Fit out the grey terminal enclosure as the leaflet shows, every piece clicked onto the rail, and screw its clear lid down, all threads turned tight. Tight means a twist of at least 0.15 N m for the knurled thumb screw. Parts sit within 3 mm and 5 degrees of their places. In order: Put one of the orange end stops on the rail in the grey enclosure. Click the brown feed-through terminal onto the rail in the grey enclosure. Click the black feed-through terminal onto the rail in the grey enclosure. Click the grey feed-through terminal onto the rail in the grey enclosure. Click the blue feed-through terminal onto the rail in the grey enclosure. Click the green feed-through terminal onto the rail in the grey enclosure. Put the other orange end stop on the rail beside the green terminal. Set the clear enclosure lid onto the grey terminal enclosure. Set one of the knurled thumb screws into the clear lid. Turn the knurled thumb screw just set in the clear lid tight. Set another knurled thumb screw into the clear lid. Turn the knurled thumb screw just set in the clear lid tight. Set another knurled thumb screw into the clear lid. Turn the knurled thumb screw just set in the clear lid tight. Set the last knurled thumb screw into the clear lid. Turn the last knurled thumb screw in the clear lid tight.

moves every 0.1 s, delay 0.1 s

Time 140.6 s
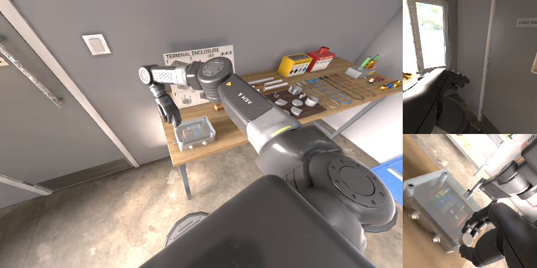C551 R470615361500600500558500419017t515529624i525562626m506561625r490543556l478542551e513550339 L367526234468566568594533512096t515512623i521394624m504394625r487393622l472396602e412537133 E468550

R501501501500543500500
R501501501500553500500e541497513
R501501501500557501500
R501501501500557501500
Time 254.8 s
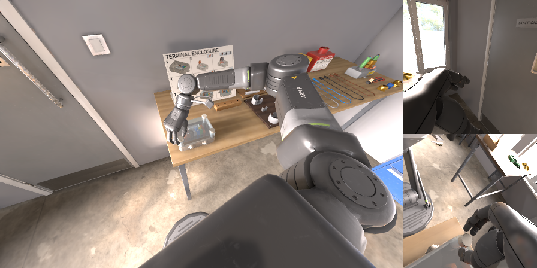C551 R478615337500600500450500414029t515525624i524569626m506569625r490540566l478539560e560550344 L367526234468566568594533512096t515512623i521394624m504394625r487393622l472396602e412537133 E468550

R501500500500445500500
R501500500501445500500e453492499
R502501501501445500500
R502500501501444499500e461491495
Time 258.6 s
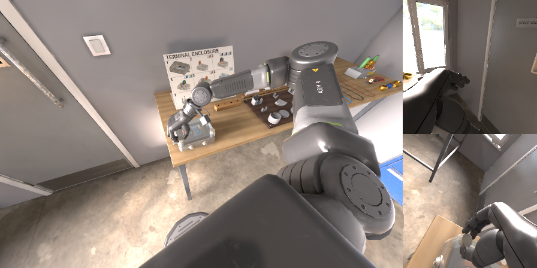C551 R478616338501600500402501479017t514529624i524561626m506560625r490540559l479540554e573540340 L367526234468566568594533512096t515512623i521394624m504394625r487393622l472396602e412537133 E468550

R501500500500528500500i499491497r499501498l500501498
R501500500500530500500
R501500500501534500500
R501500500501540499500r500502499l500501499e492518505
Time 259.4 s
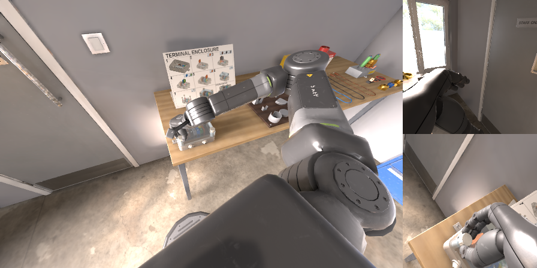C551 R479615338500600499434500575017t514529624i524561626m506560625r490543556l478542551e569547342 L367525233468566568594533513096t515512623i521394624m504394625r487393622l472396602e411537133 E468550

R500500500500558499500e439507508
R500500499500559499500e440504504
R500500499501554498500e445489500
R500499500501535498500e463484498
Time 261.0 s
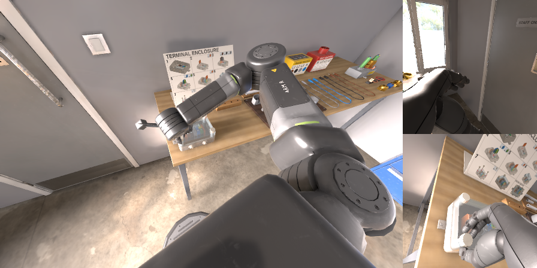C551 R479616338500600499495501600023t514526624i525564626m506563625r490543556l478542551e548543345 L367526234468566568594533512096t515512623i521394624m504394625r487393622l472396602e412537133 E468550

R501500501500445501500m501504500r500498507l501498506
R500500501500446501500i500501500r500499505l501499503
R500500501499450500500r500500504e535491489
R500500501499454500500r500500502l500500502e518482491
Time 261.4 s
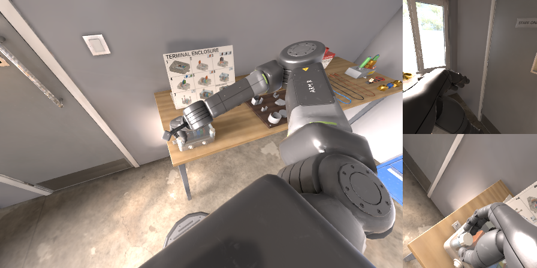C551 R478616337500600500426500567030t515524624i524569625m506569625r490540562l478540556e568541342 L367526234468566568594533512096t515512623i521394624m504394625r487393622l472396602e412537133 E468550

R499499502499461501500r500500502
R499500502500469501500r500500502e497479496
R499499502500473501500r500500502l500500502e496490499
R499499502500474500500e501510502
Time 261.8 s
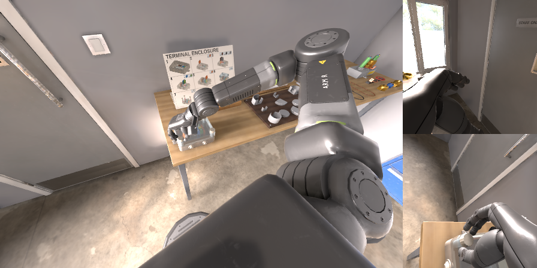C551 R478616337500600500401500517029t515525624i524569625m507569625r490540565l478540558e572533339 L367526234468566568594533512096t515512623i521394624m504394625r487393622l472396602e411537133 E468550

R499499501500474501500e507527503
R501501501500470500500l501499501e505536504
R501501501500464500500
R500499500499458500500
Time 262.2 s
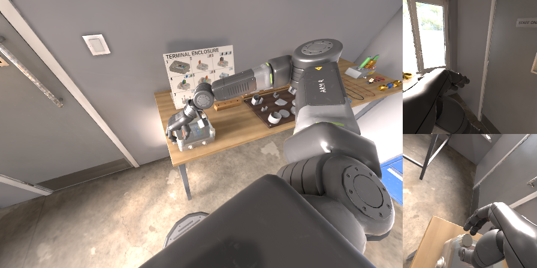C551 R478616338500600500402500479029t515525624i524569625m507569625r490540566l478540559e574542340 L367526234468566568594533512096t515512623i521394624m504394625r487393622l472396602e412537133 E468550

R499500499499451500500
R499500500500446501500e461514511
R499500500500444501500
R500499500500445500500e453503507
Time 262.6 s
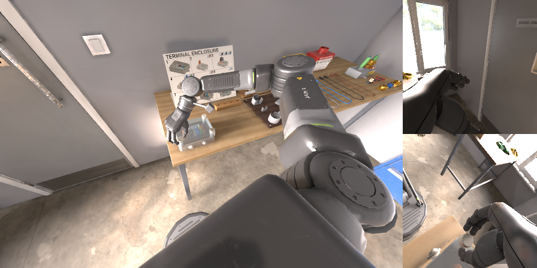C551 R478616337500600500436500423029t515525624i524569625m507569625r490540566l479539560e564550343 L367526234468566568594533512096t515512623i521394624m504394625r487393622l472396602e411537133 E468550

R501499500500445500500
R501500500500445500500e450499502
R501501500501445499500e453494499
R501500501501446500500
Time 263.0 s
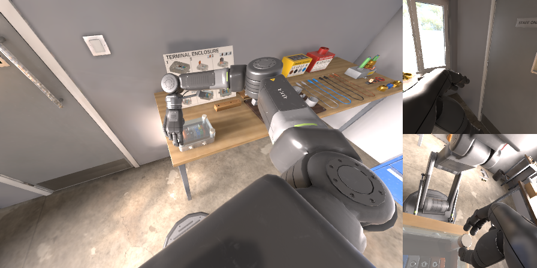C551 R478616337499600499509499400029t515525624i524569625m507569625r490540566l479539560e545552346 L367526234468566568594533512096t515512623i521394624m504394625r487393622l472396602e412537133 E468550

R502499502501445500500e464490495
R502500502501457499500
R501499502501477499500
hold
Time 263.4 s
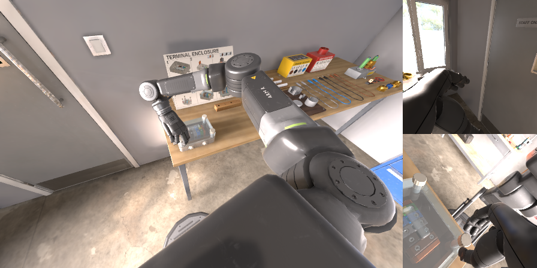C551 R478616337500600499573500431029t515525624i524569625m507569625r490540566l479539560e530549344 L367527234468566568594533512096t515512623i521394624m504394625r487393622l472396602e412538133 E468550

hold
hold
hold
hold
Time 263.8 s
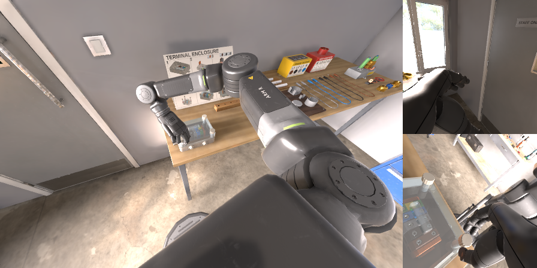C551 R479617337500600500577500436029t515525624i524569625m507569625r490540566l479539560e529549344 L367527234468566568594533512096t515512623i521394624m504394625r487393622l472396602e412538133 E468550

R501500500500501500500t500505500i500495500m500495500
R501500501500502501500
R501500501500503501500t500505500i500495500m500495500
Rt500499500i500495500m500495500
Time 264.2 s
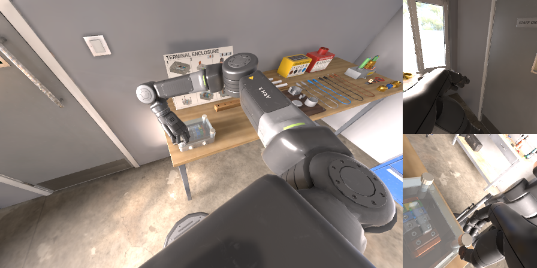C551 R479617337500600500576500435023t515527625i524566625m507566625r490540566l479539560e530549344 L367527234468566568594533512096t515512623i521394624m504394625r487393622l472396602e412538133 E468550

R501499500500502500500t500499500i500495500m500495500
R501499500500504500500i500499500m500495500
R500500501500512500500t501505499i499498499m500499499
R500500501500521500500t501511497i499496498m500498498r500500498l500500498
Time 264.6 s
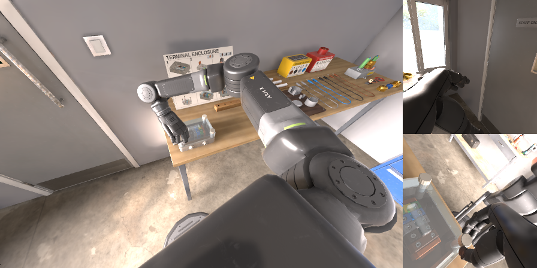C551 R479617337500600500573500432020t515526625i524562626m507561626r490540566l479539560e530549344 L367527234468566568594533512096t515512623i521394624m504394625r487393622l472396602e412538133 E468550

R500500501500536500500t502515496i499494498m499496498r500500497e522501503
R501500501500550500500l501500497
R501499501500557500500i499493498r500500497l501501497e544502503
R501499501499558500500t503514496m500495498r500500497
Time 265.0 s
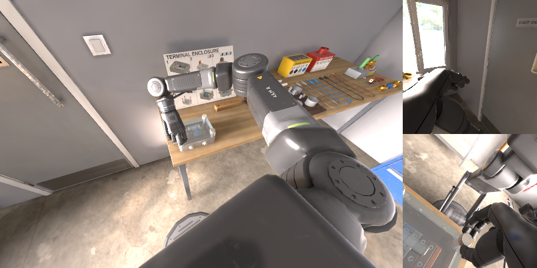C551 R479616337500600501534501406017t514529624i524562625m506561625r490540564l479539558e539550345 L367527234468566568594533512096t515512623i521394624m504394625r487393622l472396602e412537133 E468550

R501500501499557501500i498492498r500500497l500500498e549499498
R501500501500558501500r500500497l500500498
R501500500500558500500l500500498e551490491
R501500500500557500500r500501497l500501498
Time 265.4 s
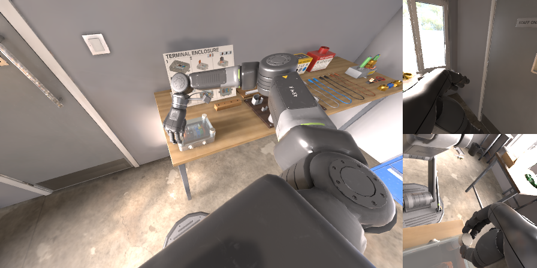C551 R478616337500600500453500412017t514529624i524562625m506561625r490540560l479539555e558549344 L367526234468566568594533512096t515512623i521394624m504394625r487393622l472396602e412537133 E468550

R501500500500552500500
R501500500501546501500e523476490
R501500500500539501500r499501498l500501498e513476493 Le500500501
R501500500500533500500e510489495
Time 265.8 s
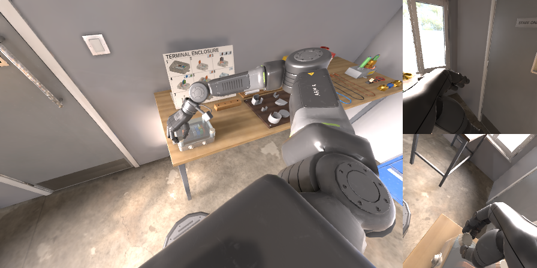C551 R478616338500600500406500467017t514529624i524562625m506560625r490541558l479540553e572542340 L367526234468566568594533512096t515512623i521394624m504394625r487393622l472396602e411537133 E468550

R500500500500530500500
R500500500500528500500r500502499e504501499
R501500499500530499500
R501500500501534499500
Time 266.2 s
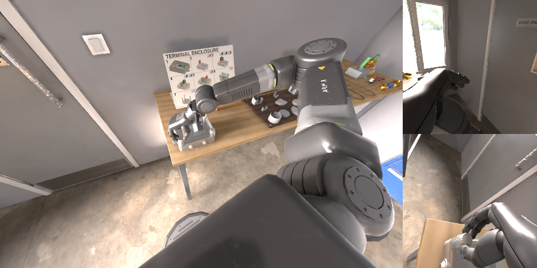C551 R478616338500600499401500510017t513529624i524562626m506561625r490542556l478541551e575540339 L367526234468566568594533512096t515512623i521394624m504394625r487393622l472396602e412537133 E468550

R500500500501540499500
R500500500501545500500
R500500500501550500500
R500500500501555500500e451509513
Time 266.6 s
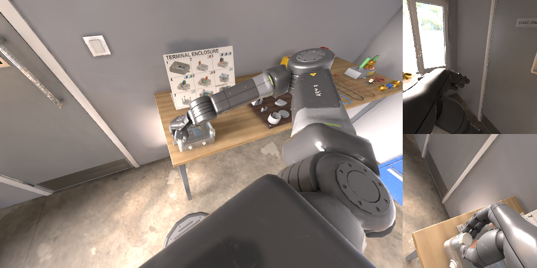C551 R478617338500600499421500561017t514530624i524562626m506561625r490543556l478541551e572545341 L367527234468566568594533512096t515512623i521394624m504394625r487393622l472396602e412538133 E468550

R500500500500557499500
R500500500500558499500e439508508
R500500500500558498500e440506504
R500500500500556498500e444494500
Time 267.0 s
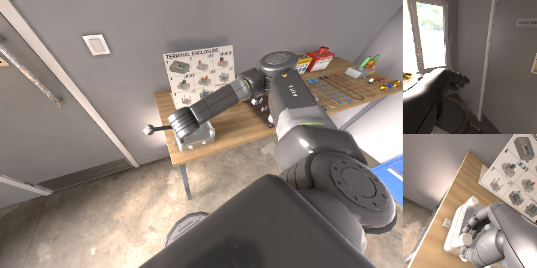C551 R479616338499600499488501599017t514529624i524562626m506561625r490543556l478541551e552548345 L367526234468566568594533512096t515512623i521394624m504394625r487393622l472396602e412537133 E468550

R500499500501537499500
R500499501501516499500e482493498
Rt505513497
hold
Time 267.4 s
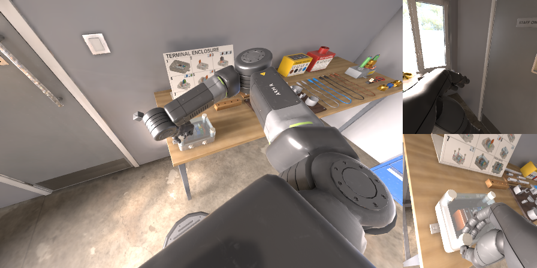C551 R479616337499600500541500591017t514529624i524562626m506561625r490543556l478541551e538546345 L367526234468566568594533512096t515512623i521394624m504394625r487393622l472396602e412537134 E468550

R500499501
hold
Rt502511497i499493498m500496498
R500499501500498500500t501504499i500497499m500498499
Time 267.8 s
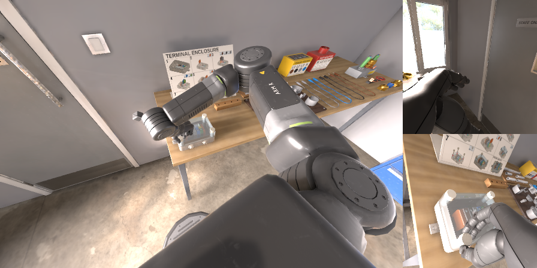C551 R479616337500600500541500591017t515529624i524562626m506560625r490543556l478541551e537545345 L367525234468566568594533512096t515512623i521394624m504394625r487393622l472396602e412537133 E468550

R500500501500496500500t500499500i500501500m500501500
R500500501500490500500i500501500m500501500
R500499501500482500500t500498500i500502500m500502500
R500500502499468500500t500498500i500502500m500502500
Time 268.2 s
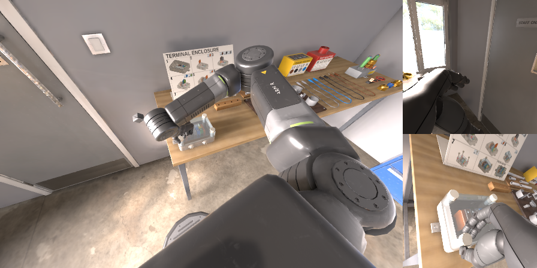C551 R479616337500600500531500595020t515528624i524564626m506562625r490543556l478541551e538545345 L367526234468566568594533512096t515512623i521394624m504394625r487393622l472396602e412537134 E468550

R500500502499455500500t500495500i500505500m500505500r500499501l500500501e540492500
R501500501500447500500t500497500m500506500r500498503l500499503
R501499501500446501500t500499500r500496505e553491493
R501501501500446500500m500502500r500498506l501498506
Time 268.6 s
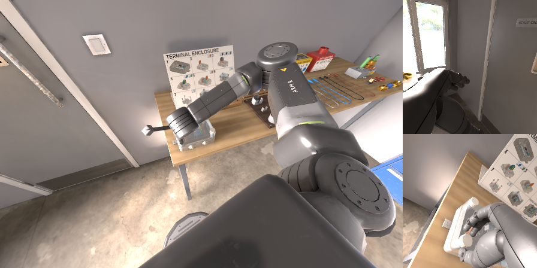C551 R479616338500600500469500595029t515524624i524569626m506568625r490542558l478541553e552543345 L367526234468566568594533512096t515512623i521394624m504394625r487393622l472396602e412537133 E468550

R500500501500446501500l500500504
R500500500499449501500l500500503e537492488
R500500500499453500500r500500502l500500502
R499499501499460501500r500500502e506478494
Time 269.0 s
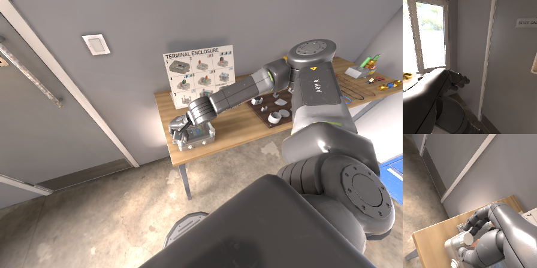C551 R478616337501600500413501549029t515525624i524569626m506569625r490540563l478540557e571540341 L367526234468566568594533512096t515512623i521394624m504394625r487393622l472396602e411537133 E468550

R499499502499467501500r500500502
R499499503500472501500r500500502l501500501
R500500502500475500500e499499500
R500500502500475500500e505517502
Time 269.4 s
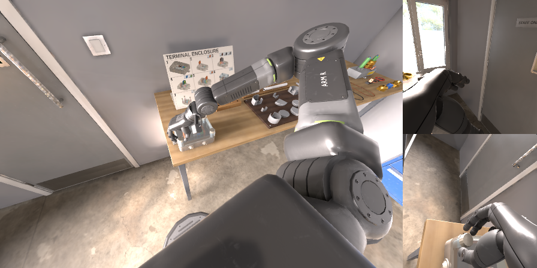C551 R478617338500600500400500505029t515525624i524569626m506569625r490540565l479539559e571532339 L367527234468566568594533512096t515512623i521394624m504394625r487393622l472396602e412537133 E468550

R500500500500471500500e507533504
R500499500500466501500
R501500500499460500500
R500500500500452500500
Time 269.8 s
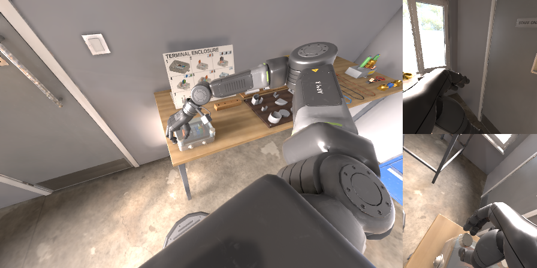C551 R478616338500600500407500463029t515525624i524569626m506569625r490540566l479539559e572541340 L367526234468566568594533512096t515512623i521394624m504394625r487393622l472396602e411537133 E468550

R499500500500447501500e464517511
R499500500500445501500
R499500500500445500500e452507508
R500499500500445500500
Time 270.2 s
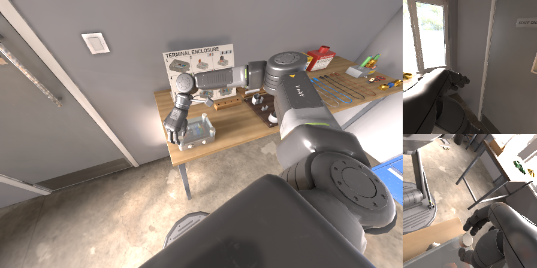C551 R478615337499600500457500410029t515525624i524569626m506569625r490540566l479539559e560548344 L367525233468566568594533512096t515512623i521394624m504394625r487393622l472396602e411537133 E468550

R501500500500446500500e452498502
R502501500500446499500e453494499
R501500501501457499500
R501499502501478499500
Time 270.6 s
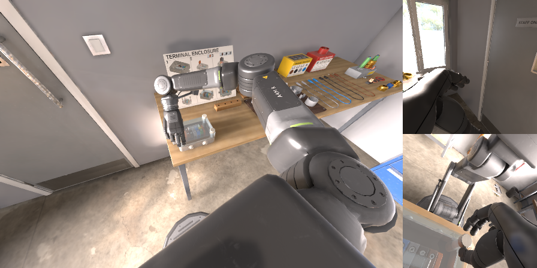C551 R478617337499600499531499405029t515525624i524569626m506569625r490540566l479539559e541550345 L367527234468566568594533512096t515512623i521394624m504394625r487393622l472396602e412538133 E468550

hold
hold
R501500501
Rt500503500i499495500m500497500
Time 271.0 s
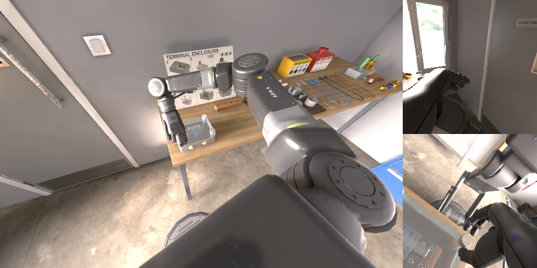C551 R479617337500600500541500409029t515525624i524569626m506569625r490540566l479539559e536549345 L367527234468566568594533512096t515512623i521394624m504394625r487393622l472396602e412537133 E468550

R500500500500501500500t500505500i499493500m500495500
R501500500500502500500
R501500501500502501500t500499500i500493499m500495500
R501500501500502501500t500499500i500493499m500495500
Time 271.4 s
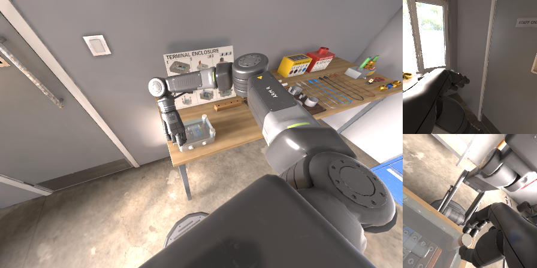C551 R479617337500600500540500408022t515527625i523563626m506564625r490540566l479539559e537550345 L367527234468566568594533512096t515512623i521394624m504394625r487393622l472396602e412538133 E468550

R501499501500503500500i500498500m500495500
R501499501500504500500m500495500e502495500
R500500502500511500500i500500499m500495500
R500500502500521500500t501507499i499495499m500498499
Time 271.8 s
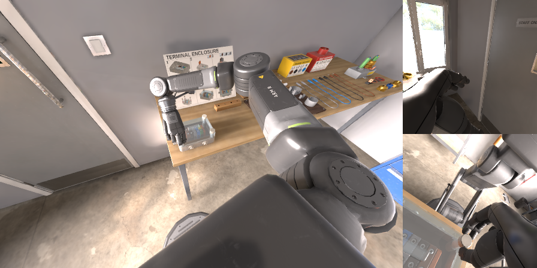C551 R478617337500600500535500406020t515525625i524562626m506560626r490540566l479539559e537549345 L367527234468566568594533512096t515512623i521394624m504394625r487393622l472396602e412538133 E468550

R500500501500535500500t501512497i499492498m500496497r500500497l500500498
R501500502500546500500t502516496i498490497m500494496e541498500
R501500502500552500500r500500497l501500497
R501500501500553500500t503515496i498490497m500492497r500500497
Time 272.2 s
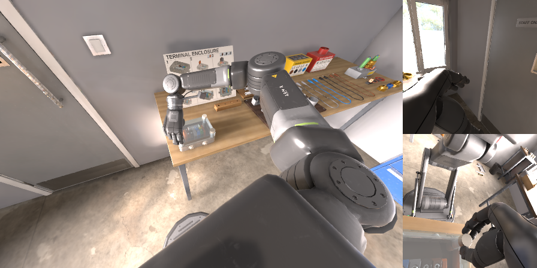C551 R478616337500600500483500401017t513528624i524561626m506560625r490540563l479540557e548548345 L367526234468566568594533512096t515512623i521394624m504394625r487393622l472396602e412537133 E468550

R501500502500554501500r500500497l501501498e546492493
R501500502500553501500r500500497l500500498
R502500501500550500500
R502500501500546500500r500501497l500500498e526480490
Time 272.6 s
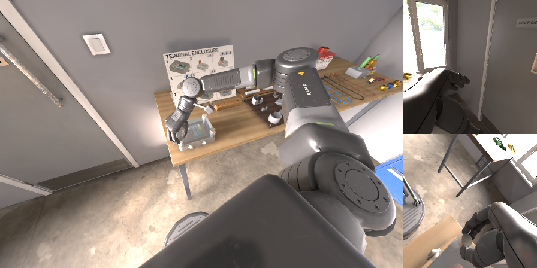C551 R478616338500600500420501440017t514528624i524561626m507559625r490540560l479540555e566545343 L367526234468566568594533512096t515512623i521394624m504394625r487393622l472396602e412537133 E468550

R502500501500540501500e517482492
R502500500500534501500e513492494
R502500500500528500500t504515497r500501498l500501498e509498496
R502500500500525499500 Le501499500
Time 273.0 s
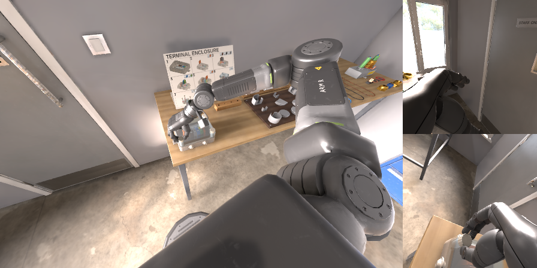C551 R478616338500600500401500489017t513528624i524561626m507560626r490541558l479540553e574539340 L367526234468566568594533512096t515512623i521394624m504394625r487393622l472396602e412537133 E468550

R502500500500525499500e504501499
R501501499500526500500t504514496i498489496r499501499l500501499
R501501499500531500500
R502501499500536499500
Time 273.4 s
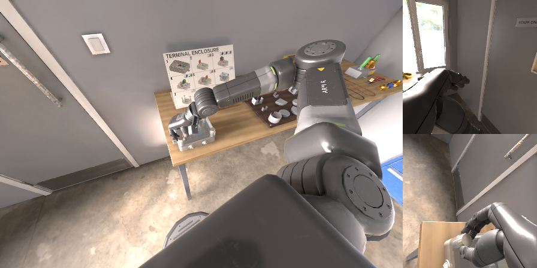C551 R478616338500600500403500526017t513528625i524561626m507560626r490542556l478541551e575540339 L367526234468566568594533512096t515512623i521394624m504394625r487393622l472396602e412537133 E468550

R501501500500542500500
R501500499500547500500e470508510
R501500499500551500500
R500500499501549499500
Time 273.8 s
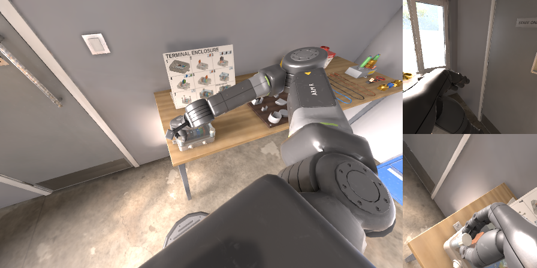C551 R479616338499600499436500577017t514528624i524561626m507560626r490542556l478542551e570544342 L367526234468566568594533512096t515512623i521394624m504394625r487393622l472396602e412537133 E468550

R500500499501532499500
Rt505515496m499493497r500501500
R500499499500503500500
Re496497500
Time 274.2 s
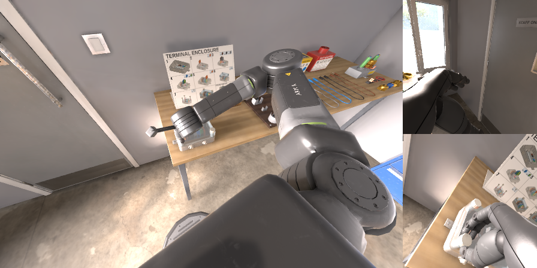C551 R479616338500600500469500595017t514528624i524561626m506560626r490542556l478542551e557547345 L367526234468566568594533512096t515512623i521394624m504394625r487393622l472396602e412537133 E468550

hold
hold
hold
R500500499500515499500t505521493i498485495m500490496
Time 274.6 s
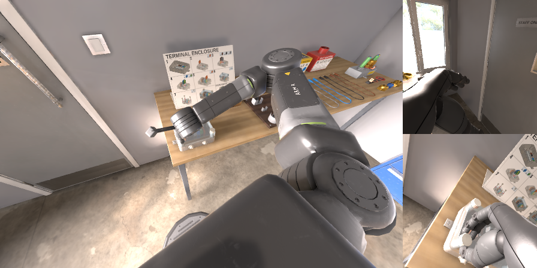C551 R479616338499600500470500595017t515528624i524561626m506559626r490543556l478542551e557546345 L367526234468566568594533512096t515512623i521394624m504394625r487393622l472396602e412537133 E468550

R500500499500530499500t505524492i497484494m499489495
R499499499500531499500e466505502
R499499499500523500500t504524492
R499499500500512500500
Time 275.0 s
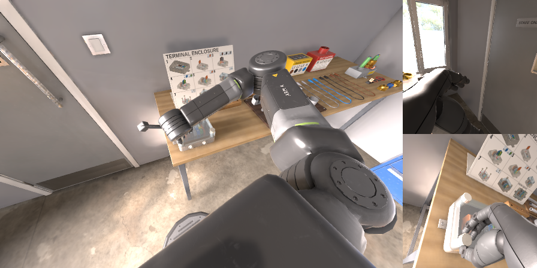C551 R479617338500600500503500600016t515529624i523561626m505559625r490543556l478542551e548548345 L367526234468566568594533512096t515512623i521394624m504394625r487393622l472396602e412537133 E468550

Ri498483494
hold
hold
hold
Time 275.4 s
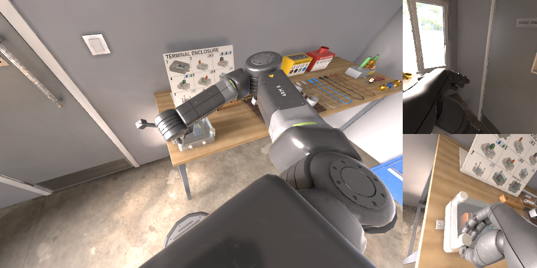C551 R479617338500600500510500599016t515529624i525561626m505558625r490543556l478542551e545549346 L367526234468566568594533512096t515512623i521394624m504394625r487393622l472396602e412537133 E468550

R499499500500516500500m501491496e486502500
R499499499500531500500e472495499
R499499499500531499500e471488498
R498499500500522499500e477485497
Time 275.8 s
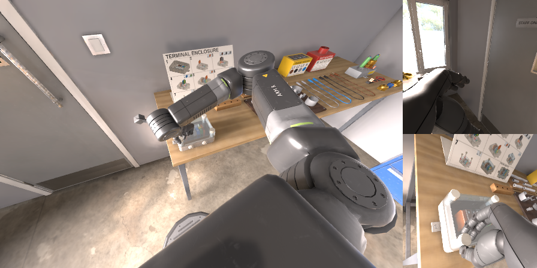C551 R479616337499600500536500593016t514529624i525561626m506558625r490543556l478542551e540548345 L367526234468566568594533512096t515512623i521394624m504394625r487393622l472396602e412537133 E468550

R498499500500512500500
hold
hold
hold
